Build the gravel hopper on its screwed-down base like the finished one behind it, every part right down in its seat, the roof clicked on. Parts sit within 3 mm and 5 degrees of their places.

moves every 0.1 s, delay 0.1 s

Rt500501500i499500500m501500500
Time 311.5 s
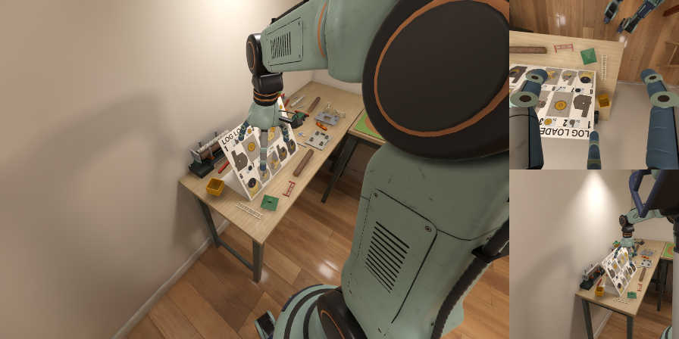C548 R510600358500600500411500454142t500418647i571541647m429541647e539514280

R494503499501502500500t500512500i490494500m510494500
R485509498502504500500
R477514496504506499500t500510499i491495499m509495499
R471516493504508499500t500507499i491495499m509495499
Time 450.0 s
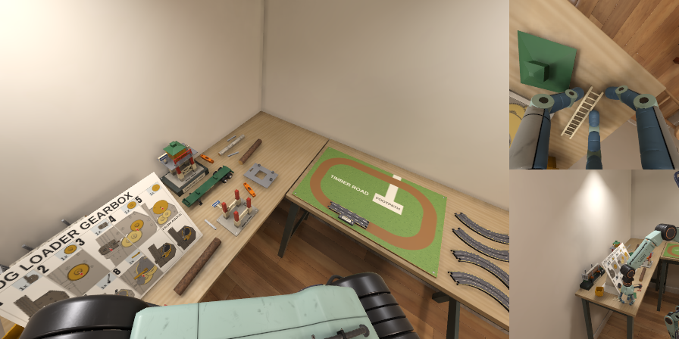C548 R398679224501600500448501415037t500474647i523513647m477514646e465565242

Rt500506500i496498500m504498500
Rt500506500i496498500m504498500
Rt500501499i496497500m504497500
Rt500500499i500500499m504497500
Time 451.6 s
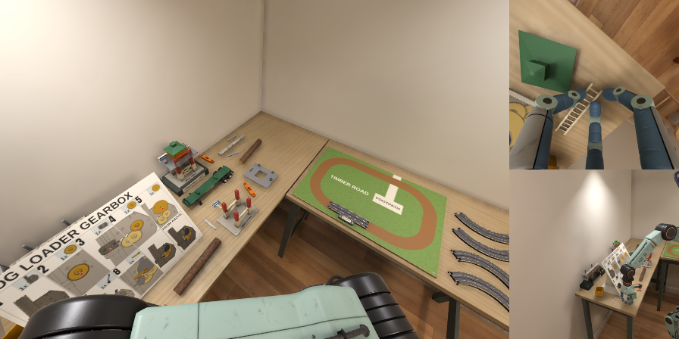C548 R397679224500600500448501415020t500478647i520512646m493506648e465565242

Rt500508497i492495497m508494494
R500498499i493496497m507493494
R500494499t500508497i495497498m507491494
R500491500t500509497i496498499m506491495
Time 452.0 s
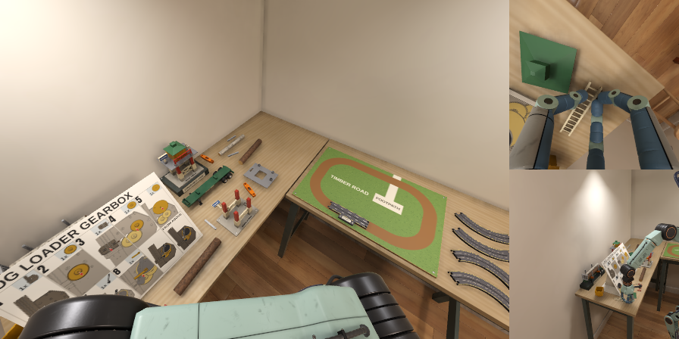C548 R398678224500600501448501415011t500480646i513507643m499506644e465564242

R500488500t500510496i495497498m507491494
R500483500
R500477500
R500473500
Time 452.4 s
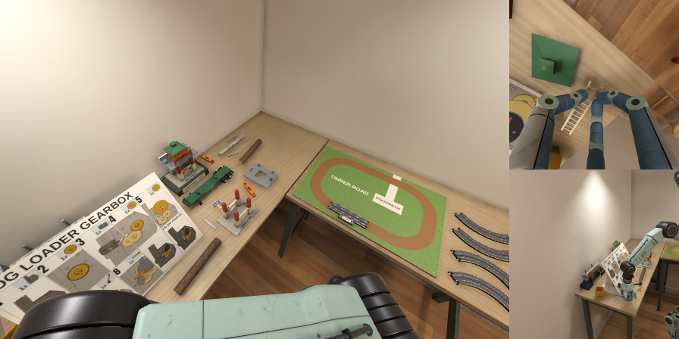C548 R398672224500600500448500415010t500481646i512507643m499506644e467561243

R500474500
R500484500
R500494500
hold
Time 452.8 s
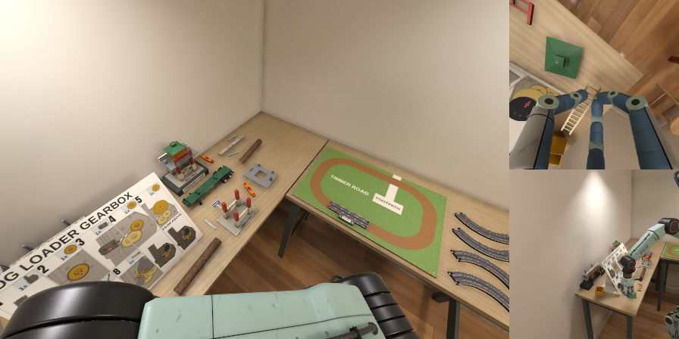C548 R398663224500600500448500415010t500481646i512507643m499506644e469556243

hold
R501490500
R503479502499500500500
R514471507497502499500
R525469513495505497500
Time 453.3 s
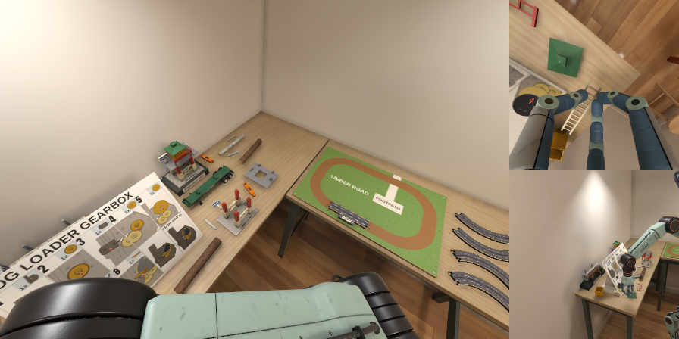C548 R398658224500600500448500415010t500481646i512507643m499506644e471553244

R534470519492508495500
R539474524490509493500
R541477528489510492500
R541479530489511492500
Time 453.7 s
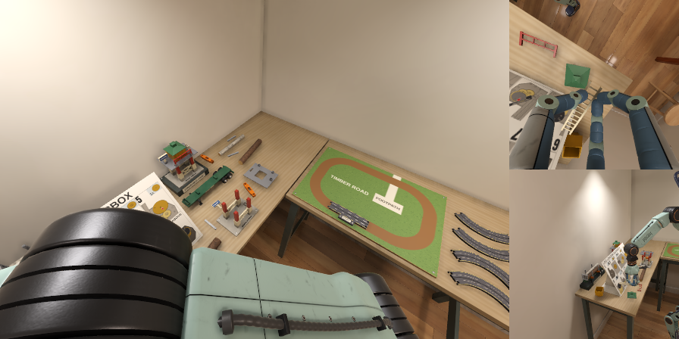C548 R409647230505599491441495420010t500481646i512507643m499506644e481539253

R540480532488511492500
R539480533488511492500
R538481534488511491500
R536482534487511491500
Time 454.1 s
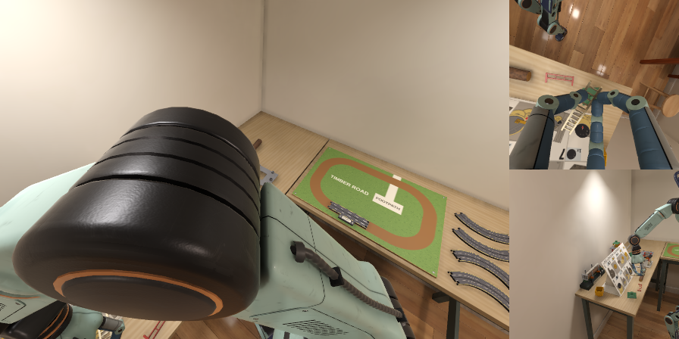C548 R427638243512595473428489432010t500481646i512507643m499506644e494529265

R534483534487511491500
R532483535488512491500
R530484535488512492500
R528486535488511492500
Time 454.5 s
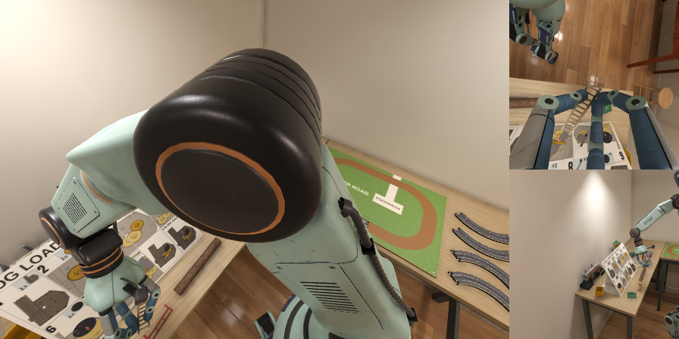C548 R443630257517587453416488447010t500481646i512507643m499506644e503525274

R526487536487511491500
R523488536487511491500
R521489536488511492500
R519490536488511492500
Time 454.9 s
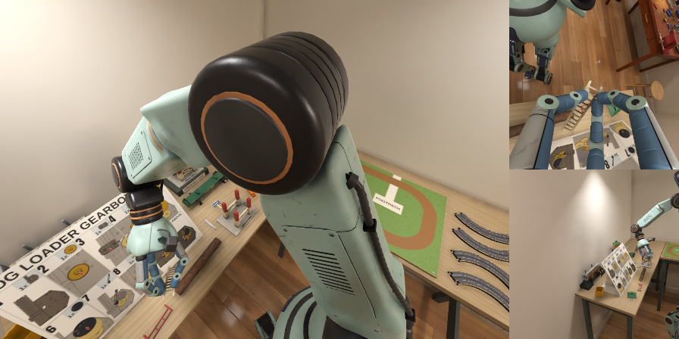C548 R456622273516572433406491467010t500481646i512507643m499506644e508525284

R517491537488511492500
R515492537487511491500
R512493537487511492500
R510495537488511492500
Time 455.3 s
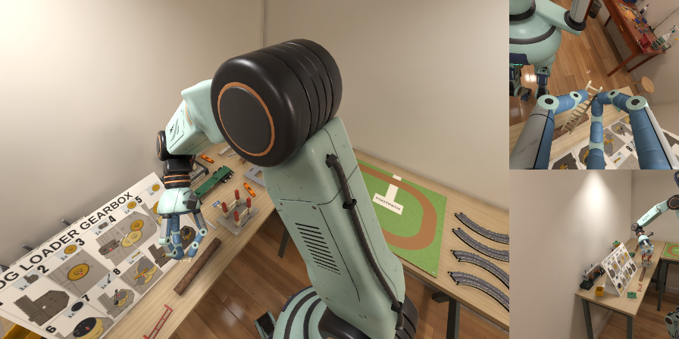C548 R463618289511557418401498485010t500481646i512507643m499506644e509530295

R508496535489511492500
R504497531490510493500
R500499523492507495500
R497501516494505497500
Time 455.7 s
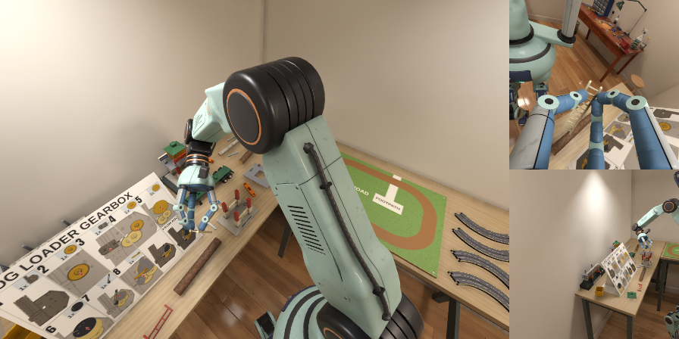C548 R466615304502541409400508501010t500481646i512507643m499506644e509537307

R498501508
R499500503
R500500500
hold
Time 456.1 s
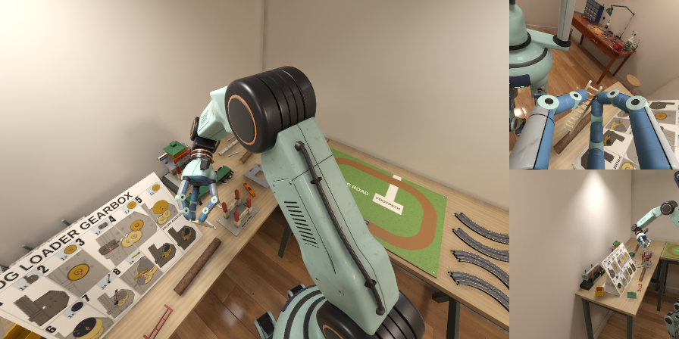C548 R465615308499536407401511505010t500481646i512507643m499506644e509541311

hold
B504496500
B511489500
B519480500
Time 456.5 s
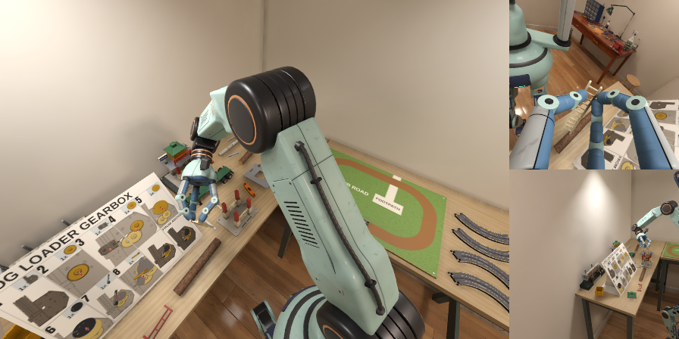C548 R466615308499537407401511505010t500481646i512507643m499506644e509541311

B525474500
B528470500
B529469500
B528470501
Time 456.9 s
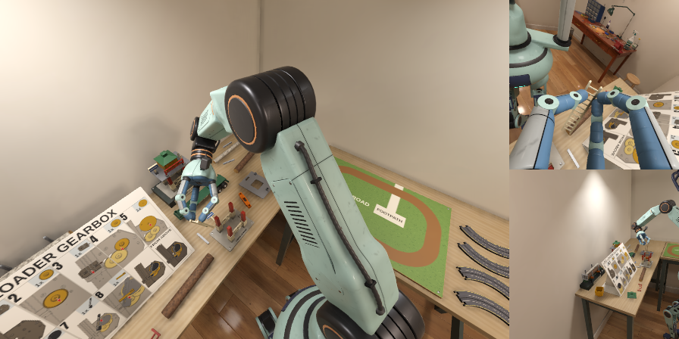C548 R466615308499536407401511505010t500481646i512507643m499506644e508541308

B524474501
B519480500
B512488500
hold
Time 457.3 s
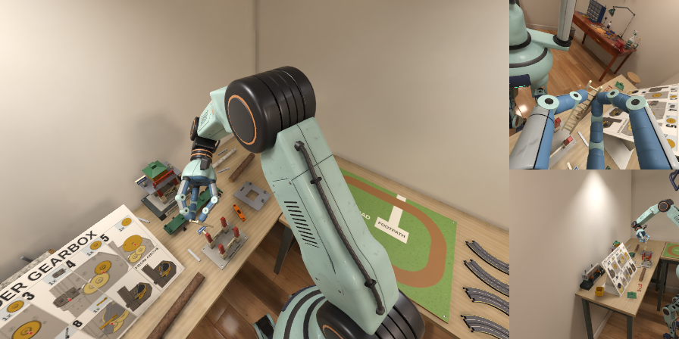C548 R465615308499536407401511505010t500481646i512507643m499506644e508541309

hold
hold
hold
hold
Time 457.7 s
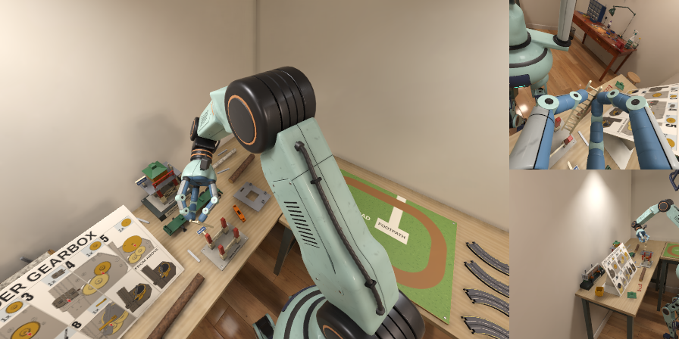C548 R466615308499537407401511505010t500481646i512507643m499506644e509541311

hold
hold
R500499501
R500496510
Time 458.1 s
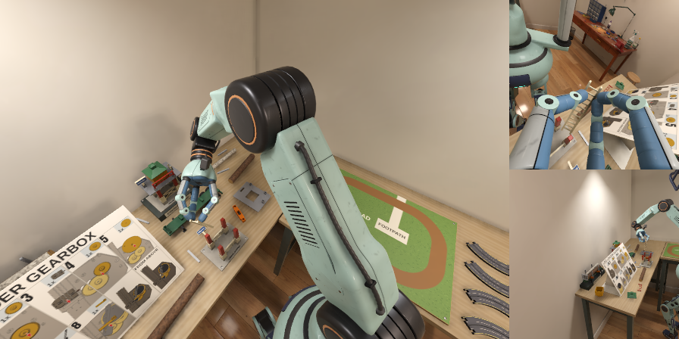C548 R466615308499536407401511505010t500481646i512507643m499506644e509541311

R503493519
R517491521497503501500
R532493519495506502500
R544503511493509503500
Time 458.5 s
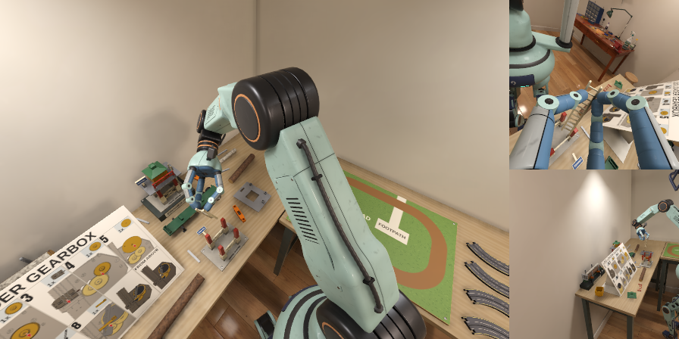C548 R470612315496534406401510508010t500481646i512507643m499506644e511542313

R548515505491512504500
R543525509490514505500
R534532517490514506500
R524538525491514506500
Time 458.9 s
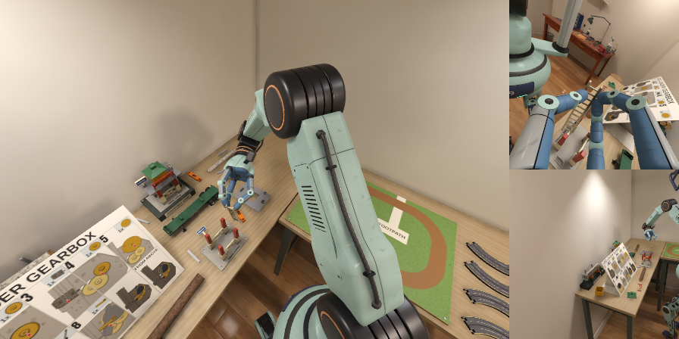C548 R487617319479522405403506523010t500481646i512507643m499506644e522543321

R515542530493514505500
R505542532494513504500
R497542529495512504500
R487538513497509503500
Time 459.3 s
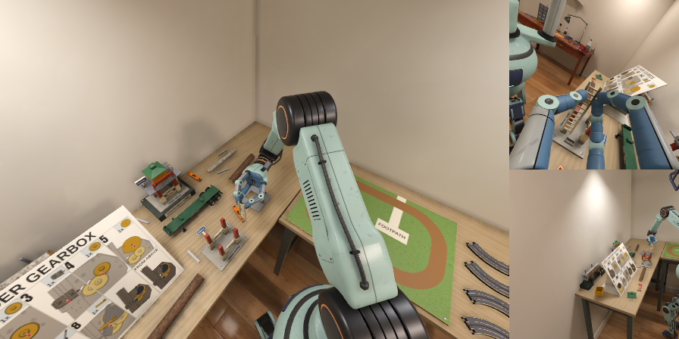C548 R493636333456507411410502544010t500481646i512507643m499506644e529561335

R480532497498506502500
R481522488
R487512486
R494505490
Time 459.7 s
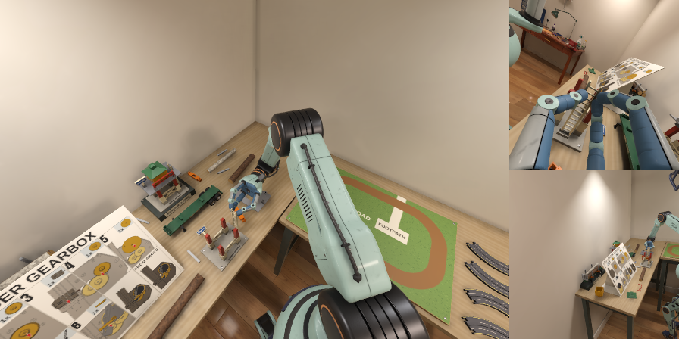C548 R486648332450503414414501551010t500481646i512507643m499506644e527573340

hold
hold
R499500500
hold
R500500500
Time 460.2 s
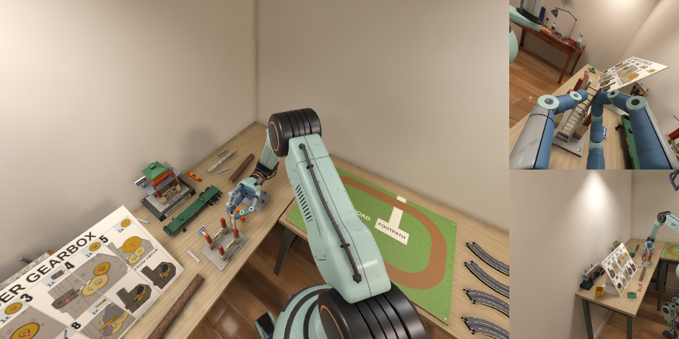C548 R485649330449503414414501551010t500481646i512507643m499506644e526573340

hold
R501503500
R500507501
R500508501
R500506501
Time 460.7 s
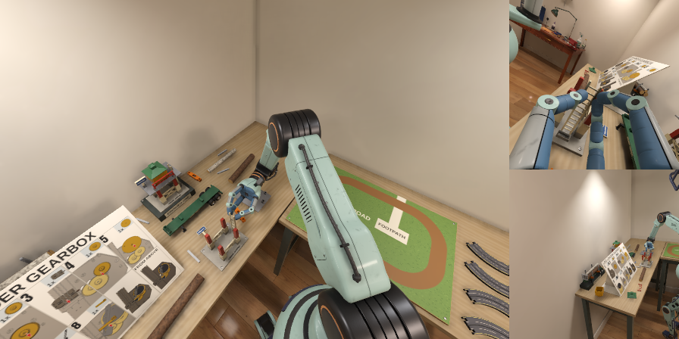C548 R485651330449503414414501551010t500481646i512507643m499506644e526574340

R500505500500499500500
R500505500
R500506500
R500505500
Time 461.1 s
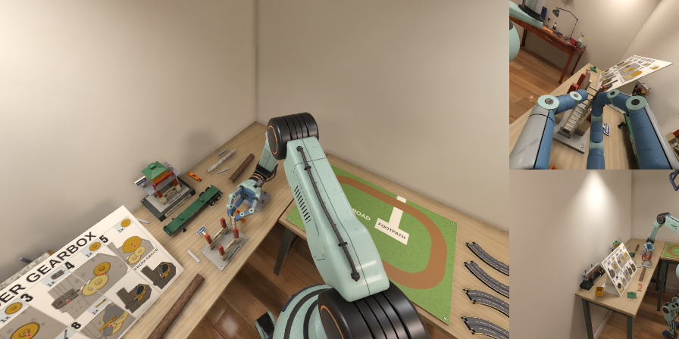C548 R485653330450503413413501550010t500481646i512507643m499506644e525577341

R500503500
hold
hold
R501500501t500508497i498499499m505492496
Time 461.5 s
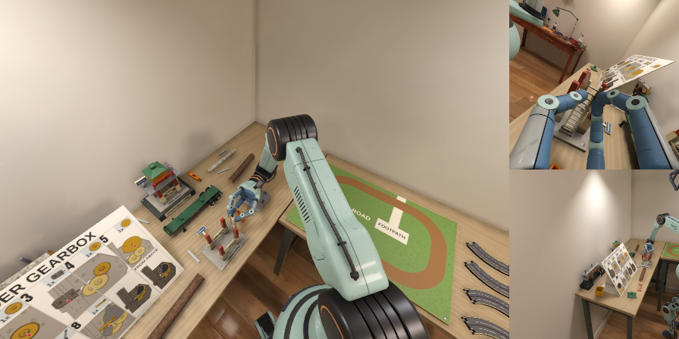C548 R485654330450503413413501550010t500481646i512507643m499506644e525578341

R502500502t500507497i499500500m503493497
R503501504t500506498i501501501m502493498
R504501505t500505498m502495498
R505501506t500503499i502502501m497498500
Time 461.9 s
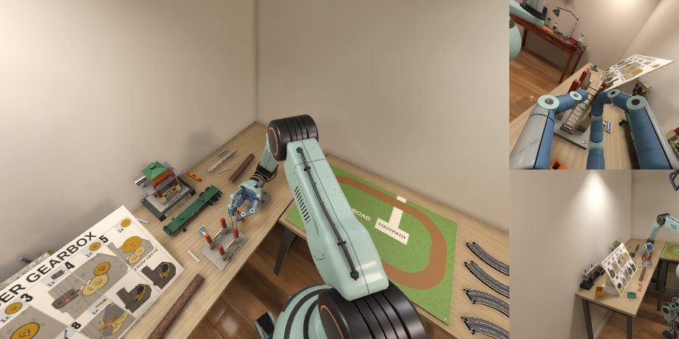C548 R486655332450503413413501550011t500480647i513507644m499506645e526578342

R505501506t500499499i505503501m488503501
R505501506t500496500i507504502m482507502
R504501506t500495500m482506502
R504501505m489504501
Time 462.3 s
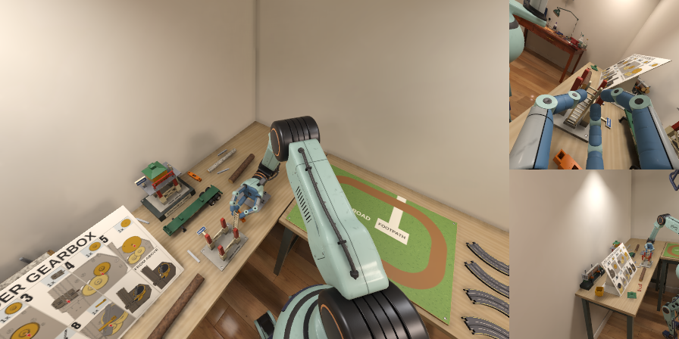C548 R488655334450503413413501550024t500478646i518511646m487510646e528580342

R504501505t500499500
R504501505m499500500
R504501505
R505499507
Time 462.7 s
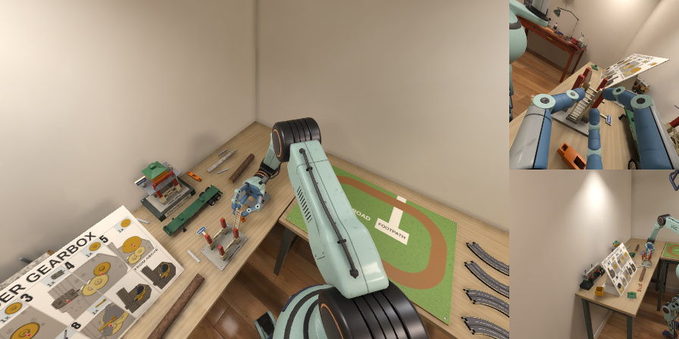C548 R490655336450503413413501550032t500476646i520512646m479512646e529581343

R507498509
R509497511
R509495512
R507494510
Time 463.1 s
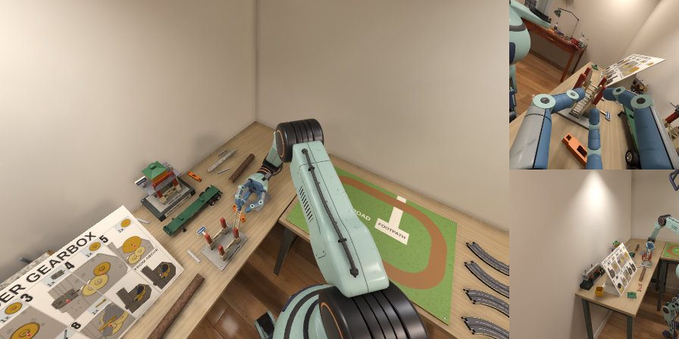C548 R493655340450503413413501550032t500476646i520512646m479512646e531582344

R506495508
R503497504
R501499501
hold
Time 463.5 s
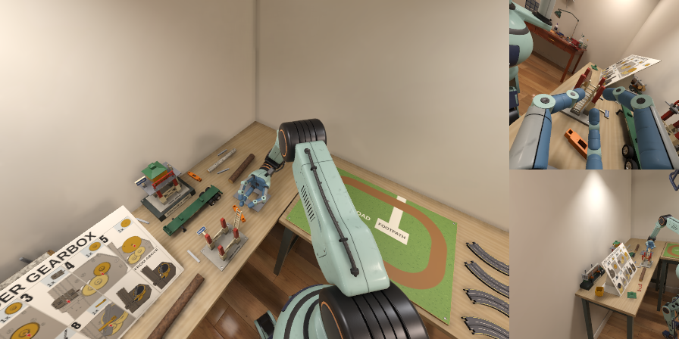C548 R495653343450503413413501550032t500476646i520512646m479512646e533582344

hold
R501498502503500498500t500488500i511507500m489506500
R502496505507501495500t500476500i521512500m479512500
R502496506510501493500t500467500i529517500m471517500
R503497507513501491500t500464500i533519500m468519500
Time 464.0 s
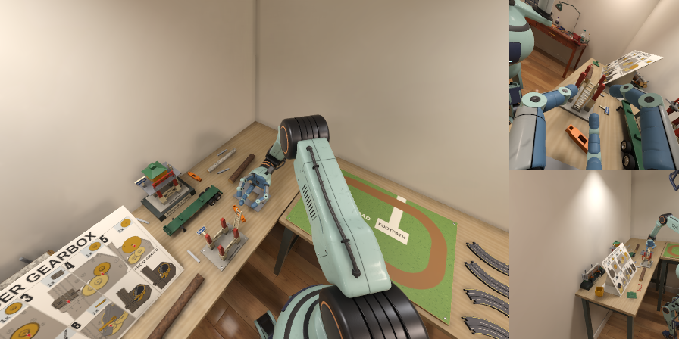C548 R496652344450509414414502550054t500464647i530517647m470517647e533579343

R503497509515501490500t500472500i526515500m474515500
R503498509516500490500
R503499509517500490500m494503499
R503500509517501489500
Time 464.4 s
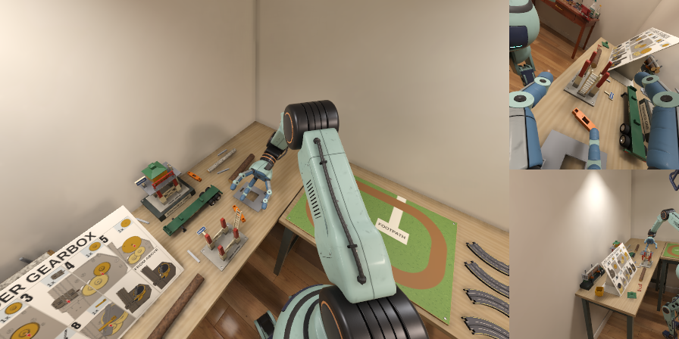C548 R497652348452533419415503552131t500426647i563537647m437537647e534568340

R503501509516501489500
R503503509516501489500
R503504509517501489500
R503504509517501490500
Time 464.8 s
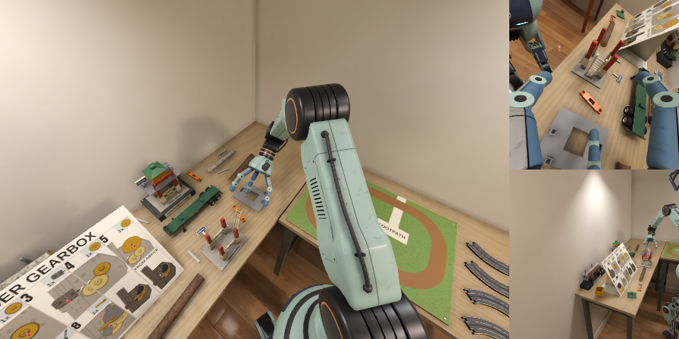C548 R499654353459562433416503554134t500425647i565537647m435537647e533556333

R503505509517501490500
R503506508516500489500
R502507508516501489500
R502508508516501489500
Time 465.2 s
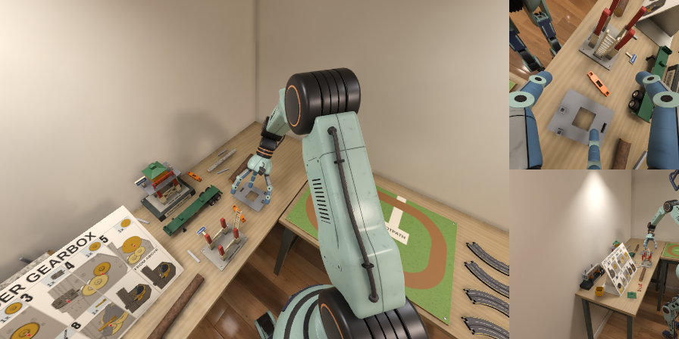C548 R500657357470582451417503556134t500425647i565537647m435537647e531546326

R503510508516501489500
R503511508517501490500
R502511508517500490500
R503512508516501489500
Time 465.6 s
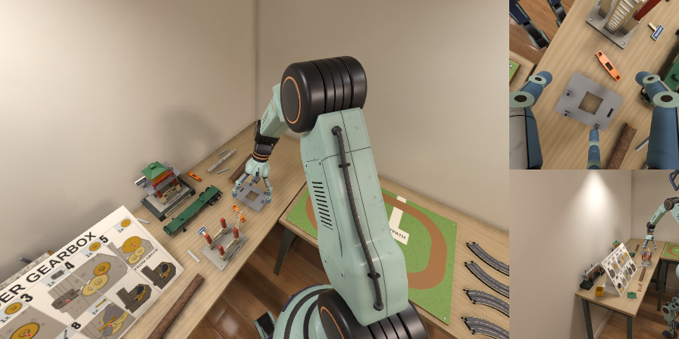C548 R501661361481594471418501557134t500425647i565537647m435537647e529540320

R502513507515501489500
R502513506514501491500
R502511505511501493500
R501508504507500495500
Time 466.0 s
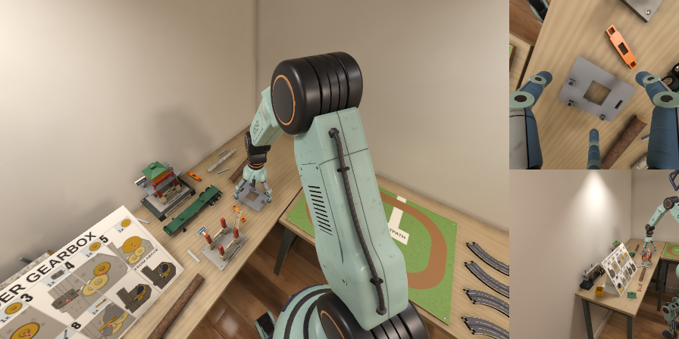C548 R503667365497600495419500559134t500425647i565537647m435537647e525538316

R500505502504500498500
hold
hold
hold
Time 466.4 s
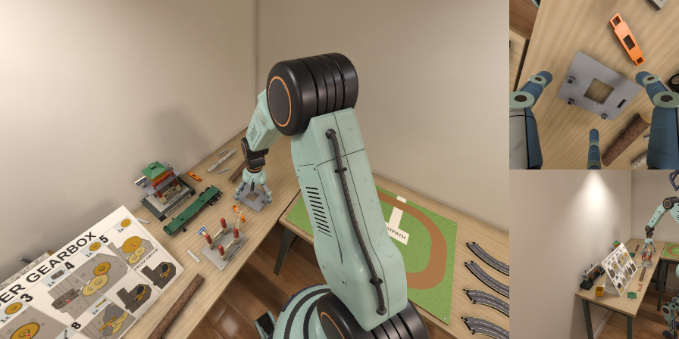C548 R503669366500600500419500559134t500425647i565537647m435537647e523538316

R499508500
R497516500
R498518500
R499515500
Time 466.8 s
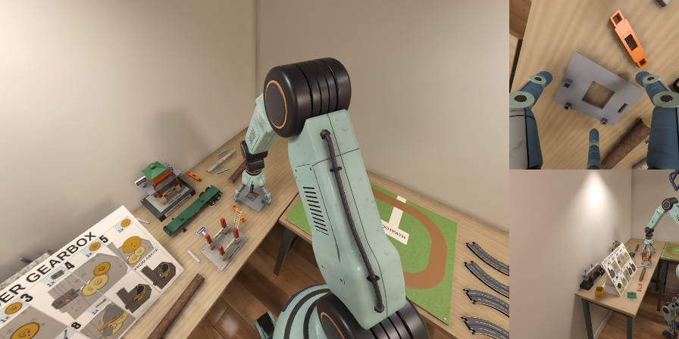C548 R503673366500600500419500559134t500425647i565537647m435537647e522540317

R500512500
R500509500
hold
R500501500
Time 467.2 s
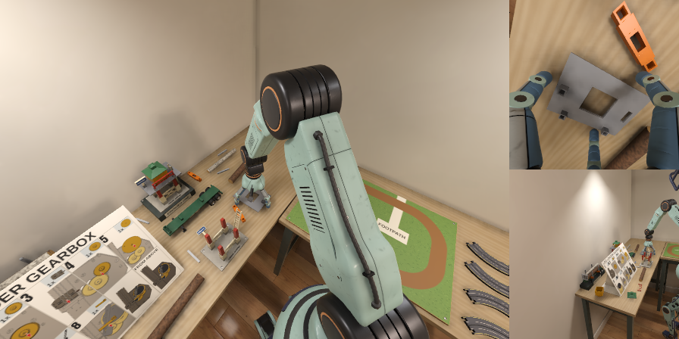C548 R502678366500600500419500559134t500425647i565537647m435537647e521543320

Rt500506500i496498500m505497500
Rt500512500i491495500m510494500
Rt500511500i491495500m510494500
Rt500507500i492496500m504498500
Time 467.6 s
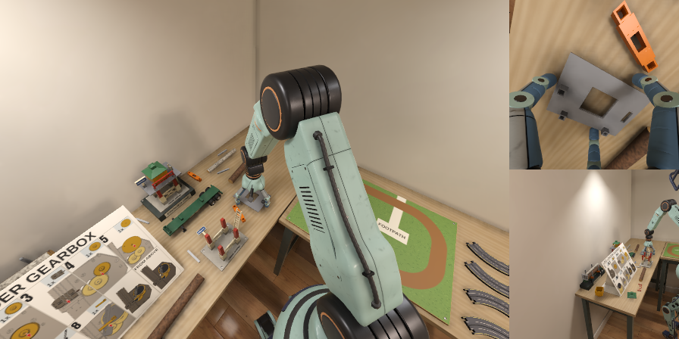C548 R502678366500600500419500559122t500431647i560535647m440534647e521543320

Rt500501500i501500500
Rt500496501i496498501m506497501
Rt500499501i492496501m512494501
Rt500501501i491495501m510495501
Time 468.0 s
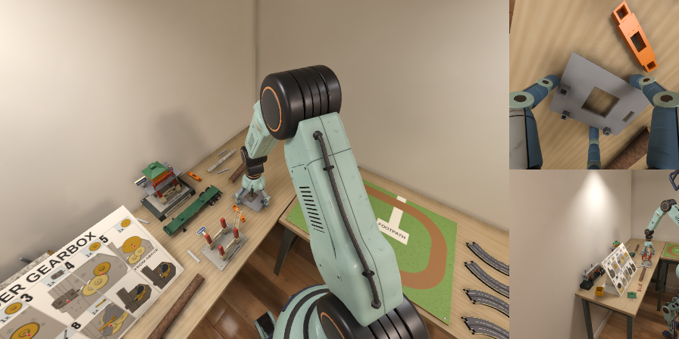C548 R502678366500600500419500559115t500434648i557532647m444531647e521543320

hold
hold
hold
R500495500i491498501
R500488500
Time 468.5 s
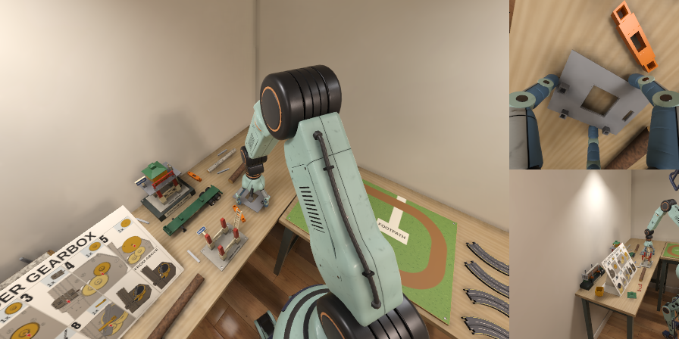C548 R502678366500600500419500559113t500434648i557531647m445530647e521543320

R500479499
R500472499
R500470500
R500471500
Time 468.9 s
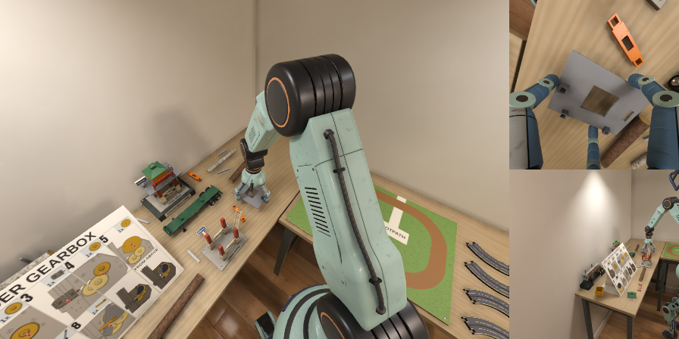C548 R502668366499600500419499559113t500434648i557531647m445530647e523538316

R500482500
R500494500
hold
hold
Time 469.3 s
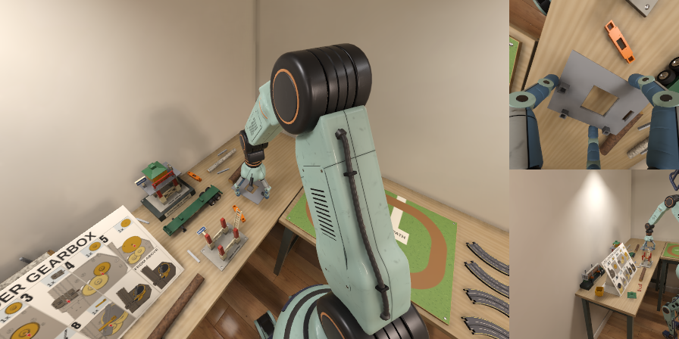C548 R502662366500600500419500559113t500434648i557531647m445530647e524534312

R495495503499503499500
R489489505498507499500
R485485504498512500500
R482483502497515500500
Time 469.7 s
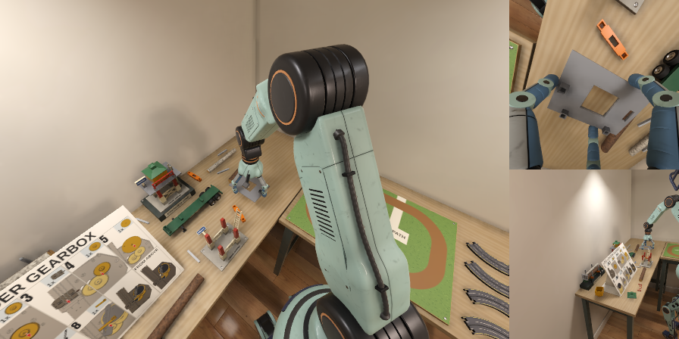C548 R500660367500600499422501563113t500434648i557531647m445530647e524534312

R482481500497517500500
R482481498497518499500
R483482496496519499500
R485483494496519500500
